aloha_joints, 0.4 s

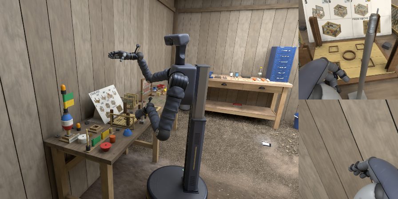R joints 62 44 -27 125 -136 61 -86, 553 -118 1339, 46 83 -31, 86 -33 39, 96, tips 15 -12 123, 21 106 124, 4 106 125, -13 107 122, -28 104 102. L joints 13 15 -65 116 -1 -62 76, 340 -130 828, -9 -58 -81, -99 16 0, 35, tips 15 -12 125, 15 -81 125, 6 -43 74, -10 -40 66, -22 -39 60. Torso joints 716. Base. Camera 168 1302 1428, 7 -95 -29, -100 -8 2
[0.227, 0.265, -1.138, 2.032, -0.021, -1.073, 1.329, 0.37, 0.015, -0.012, 0.125, 0.015, -0.081, 0.125, 0.006, -0.043, 0.074, -0.010, -0.040, 0.066, -0.022, -0.039, 0.060, 1.086, 0.772, -0.463, 2.174, -2.372, 1.063, -1.502, 1.00, 0.015, -0.012, 0.123, 0.021, 0.106, 0.124, 0.004, 0.106, 0.125, -0.013, 0.107, 0.122, -0.028, 0.104, 0.102, 0.716, 0.000, 0.000, 0.000]

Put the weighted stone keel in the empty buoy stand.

[0.201, 0.239, -1.170, 1.911, -0.091, -0.966, 1.360, 0.37, 0.015, -0.012, 0.125, 0.015, -0.081, 0.125, 0.006, -0.044, 0.074, -0.010, -0.040, 0.067, -0.021, -0.039, 0.059, 1.083, 0.772, -0.463, 2.175, -2.373, 1.062, -1.502, 1.00, 0.015, -0.012, 0.123, 0.021, 0.106, 0.124, 0.004, 0.106, 0.125, -0.013, 0.107, 0.122, -0.028, 0.104, 0.102, 0.717, 0.000, 0.000, 0.000]
